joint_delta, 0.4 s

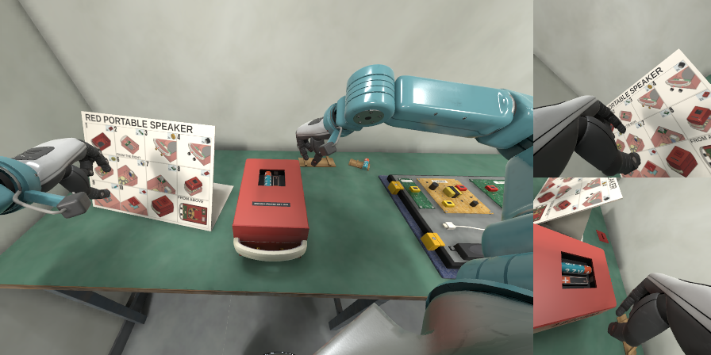R joints 120 78 -95 134 66 -79 47, 471 -328 189, 3 -19 -98, 99 11 1, 5, tips 15 32 124, 15 61 125, 6 43 74. L joints 85 41 -58 129 34 -86 61, 559 116 241, 41 -9 -91, -89 19 -42, 23, tips 15 -20 124, 15 -73 125, 6 -43 74. Torso joints 205. Base. Head -29 43. Camera 185 -40 483, 64 -35 -68, -48 -88 0

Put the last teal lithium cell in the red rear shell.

R486534505496471441623501t500500500i501500500m500500500 L500500500500500500500499t500500500i499500500m500500500
